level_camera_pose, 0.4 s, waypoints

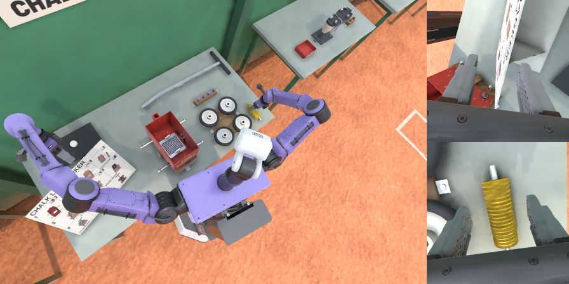R 467 1240 695, -15 97 19, 77 0 63, 70. L -467 984 243, 41 86 -29, -71 50 49, 50. Base. Camera 1321, 14 93 32, 99 -15 0
R617810424485597519577500563070 L383746311541586471429550549050 B500500500

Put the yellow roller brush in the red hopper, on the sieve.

R617824424
